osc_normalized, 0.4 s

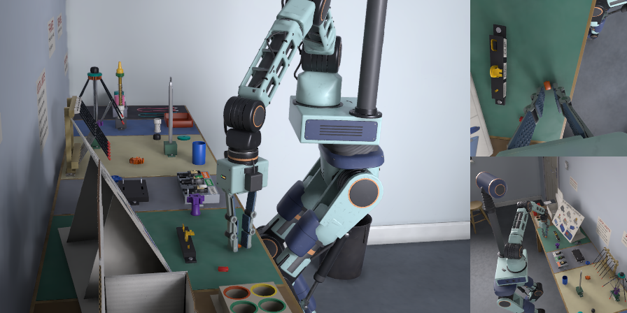R 275 547 761, 0 0 -100, -84 -55 0, 23. Base. Camera 346 1745 1322, -4 -95 -30, -100 3 4

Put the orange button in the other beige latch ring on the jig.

[0.000, 0.000, -0.003, 0.000, 0.000, 0.000, 0.90, 0.000, 0.000, 0.000]
